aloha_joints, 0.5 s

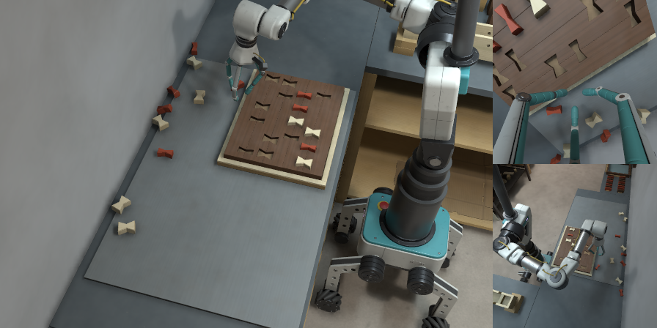R joints 102 21 -84 101 89 -96 53, 622 19 890, 8 0 -100, 89 45 7, 36, tips 0 -24 200, 22 12 200, -21 12 200. Torso joints 227. Base. Camera 257 1370 2259, 15 -61 -78, -96 -27 2
[1.783, 0.365, -1.469, 1.764, 1.554, -1.669, 0.927, 0.21, 0.000, -0.024, 0.200, 0.022, 0.012, 0.200, -0.021, 0.012, 0.200, 0.227, 0.000, 0.000, 0.000]

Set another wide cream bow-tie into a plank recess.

[1.773, 0.263, -1.490, 1.369, 1.449, -1.596, 1.333, 0.21, 0.000, -0.024, 0.200, 0.022, 0.012, 0.200, -0.022, 0.013, 0.199, 0.226, 0.000, 0.000, 0.000]
